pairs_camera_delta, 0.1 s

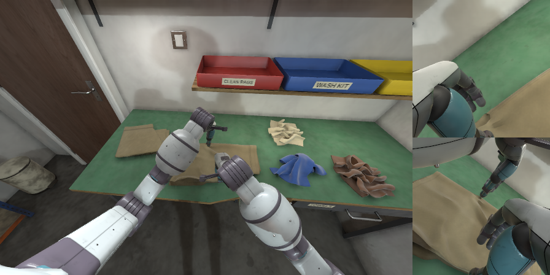R 64 171 661, 0 67 74, -1 -74 67, 45, tips 21 25 153, 29 90 155, 6 91 154. L 20 13 809, -2 73 68, -16 67 -73, 46, tips 22 -25 153, 30 -91 155, 6 -91 154. Base. Head 6 46. Camera 1468, 0 -70 -72

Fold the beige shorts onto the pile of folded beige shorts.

R: position x=-24 y=+10 z=+8 rotation rx=+2.0 ry=+0.3 rz=+0.4 grip=+1 thumb thumb_x=+0 thumb_y=-1 thumb_z=+0 index index_x=+0 index_y=+0 index_z=+0 middle middle_x=+0 middle_y=+0 middle_z=+0 | L: position x=+28 y=+4 z=+20 rotation rx=-1.0 ry=-0.7 rz=-0.7 grip=+1 thumb thumb_x=+0 thumb_y=+0 thumb_z=+0 index index_x=+0 index_y=+0 index_z=+0 middle middle_x=+0 middle_y=+0 middle_z=+0 | base forward=+0 left=+0 turn_left=+0.0
